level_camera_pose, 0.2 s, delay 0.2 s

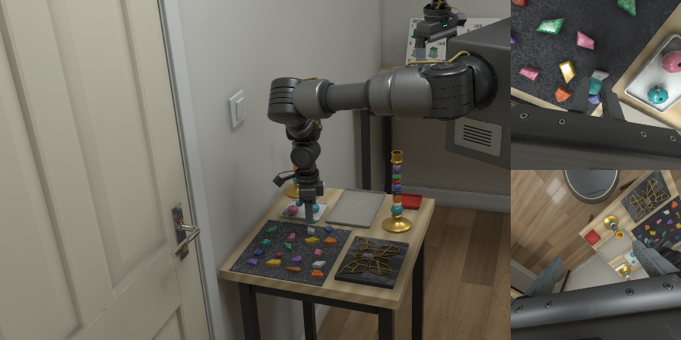R 433 505 1649, 0 100 0, -78 0 -63, 110. L 73 935 1644, -1 100 0, 9 0 100, 19. Camera 989, -4 42 91, 100 9 0
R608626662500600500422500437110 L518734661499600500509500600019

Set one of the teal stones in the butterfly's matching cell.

R608626662500600500422500438110 L539733644500600500579500562013
